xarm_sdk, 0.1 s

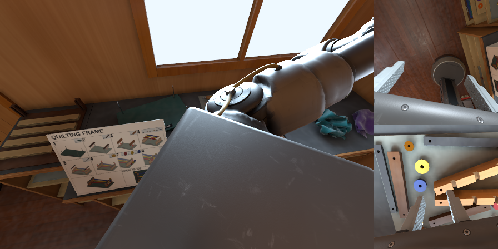R -79 -644 162, 1 0 -100, 69 73 1, 40. L 538 332 417, 0 0 -100, 0 -100 0, 110. Base. Head -64 53. Camera 82 -67 701, 26 -55 -80, -90 -44 0
right.set_servo_cartesian([-78.5, -644.0, 162.3, 179.6, 0.0, 136.6])
right.set_gripper_position(307)
left.set_servo_cartesian([537.7, 332.3, 417.5, 180.0, 0.0, 0.0])
left.set_gripper_position(850)
base.move(0.0, 0.0, 0.0)
head.move(-64.2, 52.7)

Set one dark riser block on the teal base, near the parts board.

right.set_servo_cartesian([-126.8, -663.0, 134.1, 180.1, -0.1, 132.0])
left.set_servo_cartesian([538.4, 332.1, 417.2, 180.0, 0.0, 0.0])
base.move(-0.1, 0.0, 0.0)
